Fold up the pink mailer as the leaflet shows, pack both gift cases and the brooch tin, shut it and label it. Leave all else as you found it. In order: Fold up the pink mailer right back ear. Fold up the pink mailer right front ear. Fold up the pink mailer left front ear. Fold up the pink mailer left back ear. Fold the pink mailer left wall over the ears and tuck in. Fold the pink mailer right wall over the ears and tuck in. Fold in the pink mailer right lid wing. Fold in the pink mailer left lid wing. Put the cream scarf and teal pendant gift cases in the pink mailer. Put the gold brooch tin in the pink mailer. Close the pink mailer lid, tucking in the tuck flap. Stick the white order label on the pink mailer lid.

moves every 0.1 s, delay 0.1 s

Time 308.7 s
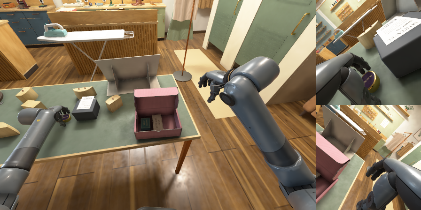C546 R553586354497598520486479597065t517506624i527587625m506588624r484588621e600603266 L361653373497599513524514404069t517495623i527410625m506409624r483409621e394605258 E503546

Lt500494500i499505500m500505500r500505500
Lt500494500i499505500m500505500r500505500
Li499505500m500505500r500505500
Lt500496500i500505500m500505500r500505500
Lt500496500i500505500m500505500r500505500
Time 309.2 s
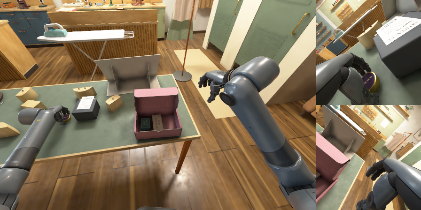C546 R553586354497598520486479597065t517506624i527587625m506588624r484588621e600603266 L361653373496599514524514404054t517487623i527418625m506417624r484417621e394605258 E503546

Lt500496500i500505500m500505500r500505500
Lt500501500i500505500m500505500r500505500
Lt500497500i500501500m500499500r500505500
Lt501491500i500502500m500500499
Lt501486499i500504500m500501500
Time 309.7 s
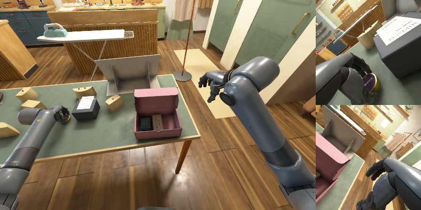C546 R553586354497598520486479597065t517506624i527587625m506588624r484588621e600603266 L361653373497599514524514404049t517486623i526422625m506420624r485424621e394605258 E503546

Lt501489499m500503500
Lt501489499i499508499m500506500r500502500
Li499509499m500506499
Lr500502500
Lt501488498
L500498500
L500486499
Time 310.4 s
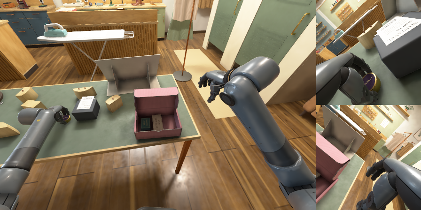C546 R553587354497598520486479597065t517506624i527587625m506588624r484588621e600603266 L361653373496599514524514404047t517484624i526422625m506420625r485427621e394605258 E503546

L500471497
L502459491
L505453486
L515456483
L527462482
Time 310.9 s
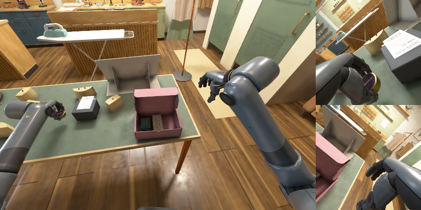C546 R553587354497598520486479597065t517506624i527587625m506588624r484588621e600603266 L363635369496599514524514404047t517484623i526422625m506420625r485428621e389601251 E503546

L541476486500501500500e499502481
L551487490501501500500
L555494491
L555495492501501500500
L555496492
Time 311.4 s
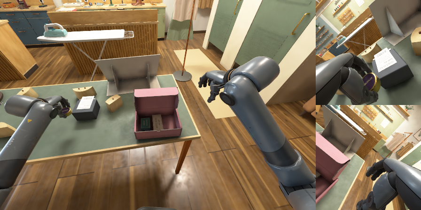C546 R553586354497598520486479597065t517506624i527587625m506588624r484588621e600603266 L387625362496599515523516404047t517484623i526422625m506420625r485428621e392605244 E503546

L554496492501501500500
L554496492
L555496492
L554496492501501500500
L555496492
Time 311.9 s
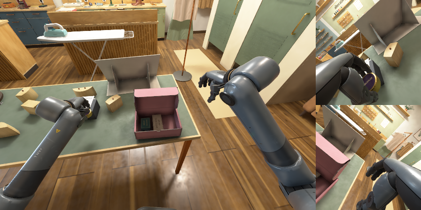C546 R553586354497598520486479597065t517506624i527587625m506588624r484588621e600603266 L417622357496598517522518404047t517484623i526422625m506420625r485428621e399612245 E503546

L553497489501502500500
L553498486502502500500e511508504
L552499482503503500500
L552500479504503501500
L551501479504503501500
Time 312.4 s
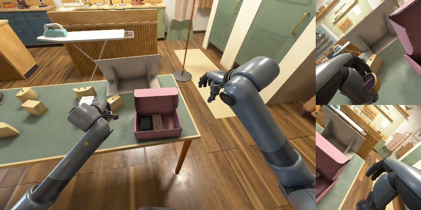C546 R553586354497598520486479597065t517506624i527587625m506588624r484588621e600603266 L446621348496597522518523404047t517484623i526422625m506420625r485428621e406617246 E503546

L552501480504503501500
L552500484504503500500
L553500489504503500500e521509515
L554501494503503500500e526508521
L554500498502503500500e531508524
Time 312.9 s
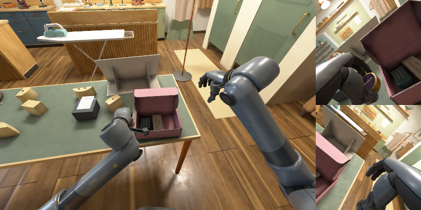C546 R553586354497598520486479597065t517506624i527587625m506588624r484588621e600603267 L475620339496595531513531406047t517484623i526422625m506420625r485428621e418622252 E503546

L556500499502502500500e535507525
L556500500503502500500
L555499501503502500500
L555499501502503500500
L554499500502503500500
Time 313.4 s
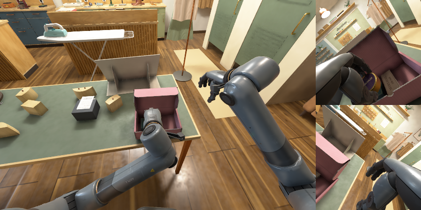C546 R553586354497598520486479597065t517506624i527587625m506588624r484588621e600603266 L506620339497593536510536407047t517484623i526422625m506420625r485428621e439624264 E503546

L551499500503502500500e534495517
L531500500502501500500
L510500500
hold
hold
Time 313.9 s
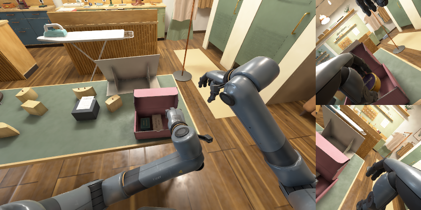C546 R553586354497598520486479597065t517506624i527587625m506588624r484588621e600603266 L523620339497592539507539408047t517484623i526422625m506420625r485428621e449623268 E503546

hold
hold
L498509514
L495517528499501500500e490494514
L494519533498501499500e483489525
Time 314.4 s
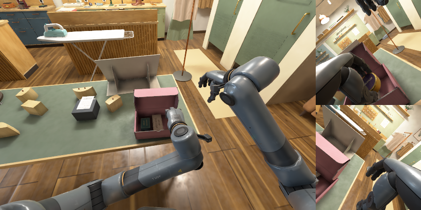C546 R553586354497598520486479597065t517506624i527587625m506588624r484588621e600603267 L522621341497592539507539408047t517484623i526422625m506420625r485428621e448622269 E503546

L494519533498501499500e482485530
L496517530497501499500e485484529
L497515527495500499500e492486523
L498516523495500500500
L498519520495500500500
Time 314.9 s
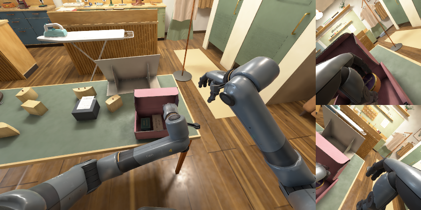C546 R553587354497598520486479597065t517506624i527587625m506588624r484588621e600603266 L520633359498595532506532405047t517484623i526422625m506420625r485428621e442614284 E503546

L499523513497500499500
L499526506498500499500
L499526501497500500500
L500524500495500499500e500500500
L501520499492501499500e499496506
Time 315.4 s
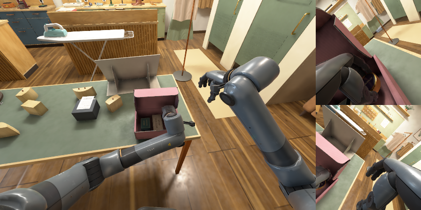C546 R553586354497598520486479597065t517506624i527587625m506588624r484588621e600603266 L520646364498597525506525403047t517484623i526422625m506420625r485428621e443615284 E503546

L500517499490500499500e498493510
L500510499493500499500
Lt501491499i500506499m500504499
Lt500497500i500502500m500501500
Lt500501500i500499500m500499500r500499500
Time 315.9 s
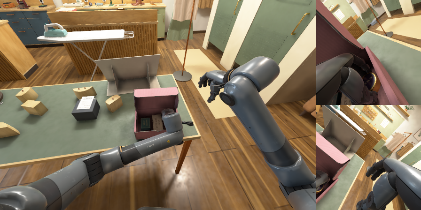C546 R553586354497598520486479597065t517506624i527587625m506588624r484588621e600603267 L520652363500599514506514401047t517484623i526421625m506420625r485428621e443613287 E503546

Lt500502500i500499500m500499500r500498500
Lt500502500i500499500m500498500r500497500
Lt500503500i500498500m500498500r500497500
Lt500507500i501495500m500495500r499493500
Lt500509500m500496500r499489500
Lt501509500m500498500
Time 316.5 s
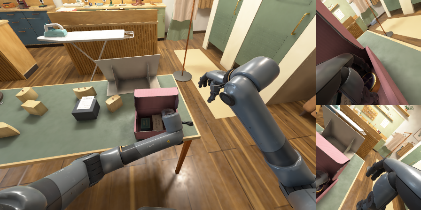C546 R553586354497598520486479597065t517506624i527587625m506588624r484588621e600603266 L520652363500599514506514401057t516488623i527416625m506414625r484419621e443613286 E503546

Lt501508500
Lr500499500
Lt501505500
hold
hold
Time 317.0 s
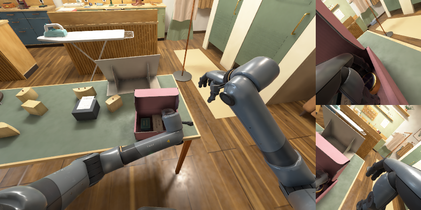C546 R553586354497598520486479597065t517506624i527587625m506588624r484588621e600603267 L520652363500599514506514401062t517493623i527415625m506415625r484414621e443613287 E503546

hold
R500506499502493502500t500505500i500495500m500495500r501495500 L499492501506500501500t500503500
R499513498504485504500 L499482501513500502500
R499515497504482505500i500495500m500495500r500495500 L500473500513500501500t499498500
R500514497504482505500i500499500m500499500r500497500 L501468498510500501500t499497500
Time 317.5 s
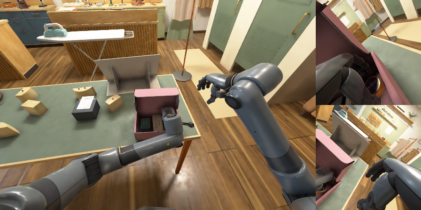C546 R553591353488597523470474592056t517510624i527582625m506583624r484583621e601607259 L520645364499596527506527404065t517496623i527415625m506414625r484414621e441613286 E503546

R500514498504483505500t500509500i500495500m500498500 L500467495509500501500t500497500e495496504
R499515499504483506500t500501500i500499500m500499500 L501470491509500501500t500498500
R499515499504483506500t500506500i500496500m500497500e497507487 L502474483509500501500
R500515498504483505500t500497500i500501500m500499500e497506491 L502478475509500501500t500497500i500502500m500503500r500503500
R500515497504482505500t500498500 L502480471508500501500t500492500i499508500m500508500r501508500
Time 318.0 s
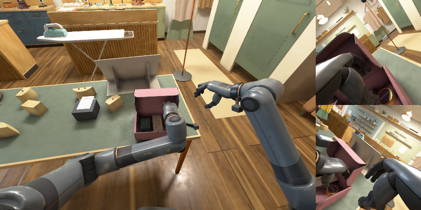C546 R552599352471593524445463575048t517516624i526579625m506580624r484582621e600610251 L520629357498590544505544410061t517492623i527415625m506415625r484415621e438613286 E503546

R499514498504482505500m500501500 L503483468506500501500t500497500i500501500m500501500r501506500
R499514499504482505500 L503485463t501488499i500506499m500503499r500505500e499505491
R500515499504483505500 L501486460t500497500i500504500m500504500r500503500e499505491
R500515498504483505500 L491479467498500500500t500496500i500505500r500504500e496504493
R499514498504482505500 L482470477496500500500i500503500m500504500e492502496
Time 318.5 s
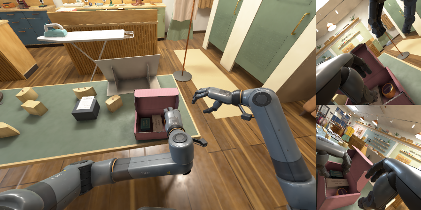C546 R551607351455587519428452550051t517513624i527580625m506581624r484582621e599611251 L519619338497588548505548413044t517483623i526423625m506422625r485423621e436616281 E503546

R498514499504482505500 L477465485495501500500t500492499i500505499e491499499
R498515500503482505500 L475464492494501500500t500499500i500501500m500502500e492497502
R499515500503483505500 L478467508495501500500t500495500i500503500m500502500e496494508
R499514499504483505500 L481471524496500500500t500503500i500499500m500501500e498492513
R499514500504483505500 L484474533497500500500t500502500i500499500e500490515
